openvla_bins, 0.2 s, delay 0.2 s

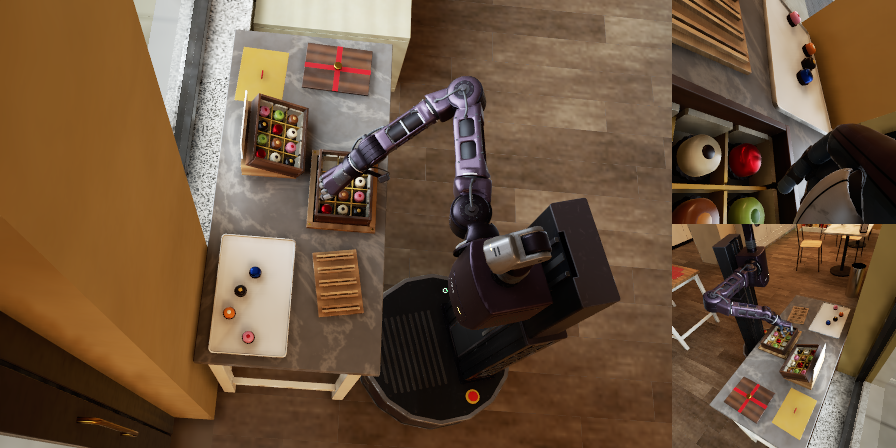R -18 -91 1954, -30 14 94, -69 65 -32, 20, tips 13 17 104, 12 62 105, 5 37 58, -8 35 52, -18 33 47. Base. Camera 2683, 8 -34 -94

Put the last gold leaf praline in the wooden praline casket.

105 153 116 128 128 128 67 128 128 128 128 128 128 128 128 128 128 128 128 128 128 128 128 128 128
